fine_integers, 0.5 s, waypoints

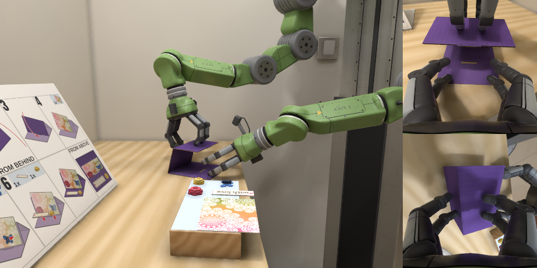R 479 -164 73, -17 22 -96, -61 74 28, 53, tips 18 -40 146, 18 29 135, -18 29 135, -18 -32 141. L 426 -101 29, 55 -66 -51, -77 -64 0, 74, tips 18 45 147, 18 -45 147, -18 -44 146, -18 44 147. Base. Camera 807 667 274, -39 -90 -18, -92 40 -1
47885,-16411,7328,10252,-28447,-4056,5300,1836,-4003,14645,1842,2897,13545,-1842,2854,13544,-1842,-3165,14134,42641,-10107,2919,21930,-10207,12445,7371,1843,4513,14661,1842,-4458,14682,-1842,-4435,14647,-1842,4392,14679,0,0,0

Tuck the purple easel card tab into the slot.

48229,-16717,4525,10572,-29345,-1043,4960,1836,-3759,14642,1842,2849,13351,-1842,2823,13349,-1842,-3017,13856,42350,-9863,1570,22100,-10321,12268,7369,1843,4511,14659,1842,-4486,14683,-1842,-4438,14755,-1842,3792,14680,-6,6,5
